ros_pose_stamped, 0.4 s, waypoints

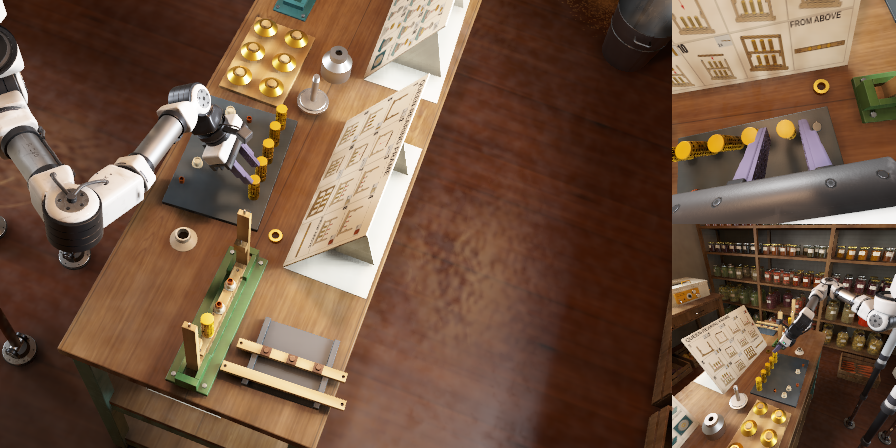R 701 143 911, 57 3 -82, 6 -100 0, 35. Base. Camera 1015 -739 2404, -6 49 -87, 94 32 12
pose: {position: {x: 0.7006, y: 0.1428, z: 0.9112}, orientation: {x: -0.954, y: -0.031, z: -0.299, w: 0.008}}
gripper: {position: 0.0354}
base: {forward: 0.0000, left: 0.0000, turn_left: 0.000}

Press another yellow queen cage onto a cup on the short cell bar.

pose: {position: {x: 0.7118, y: 0.1429, z: 0.8954}, orientation: {x: -0.953, y: -0.031, z: -0.300, w: 0.008}}
base: {forward: 0.0000, left: -0.0001, turn_left: 0.000}
